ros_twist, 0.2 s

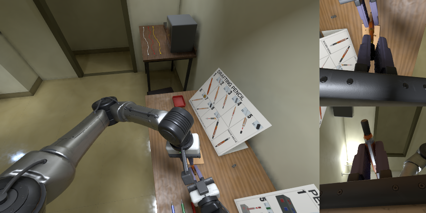R 408 42 176, 55 80 -25, -83 49 -26, 12. L 392 83 285, 8 -35 -93, -54 77 -33, 11. Base. Camera 216 51 750, 46 43 -78, 68 -74 0

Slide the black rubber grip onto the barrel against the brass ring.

right_twist: {linear: {x: 0.000, y: 0.000, z: 0.000}, angular: {x: 0.00, y: 0.00, z: 0.00}}
right_gripper: {position: 0.000}
left_twist: {linear: {x: -0.001, y: -0.002, z: -0.008}, angular: {x: 0.00, y: 0.00, z: 0.00}}
left_gripper: {position: 0.000}
cmd_vel: {linear: {x: 0.000, y: 0.000}, angular: {z: 0.00}}
